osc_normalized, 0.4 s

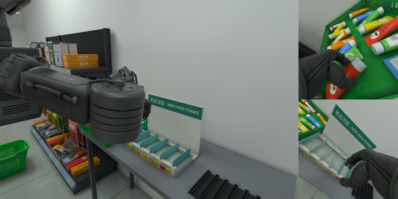R 424 -265 263, -3 0 -100, 100 0 -3, 32, tips 13 17 104, 20 62 106, 5 61 105, -8 34 55, -18 33 50. L 467 247 40, -3 -15 -99, -98 -20 7, 33, tips 13 -16 105, 20 -62 105, 6 -62 105, -8 -34 49, -18 -34 44. Base. Camera -7 -740 535, 69 67 -28, 70 -71 1

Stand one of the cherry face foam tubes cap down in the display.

[0.269, 0.509, -0.028, -0.027, 0.220, 0.021, 0.20, 0.000, 0.000, 0.000, 0.000, 0.000, 0.000, 0.000, 0.000, 0.000, 0.000, 0.000, 0.000, 0.000, 0.000, 0.000, 0.043, -0.071, 0.413, 0.079, -0.061, -0.099, 0.55, 0.000, 0.000, 0.000, 0.000, 0.000, 0.000, 0.000, 0.000, 0.000, 0.000, -0.006, -0.010, 0.000, 0.000, 0.000, 0.000, 0.000, 0.000]
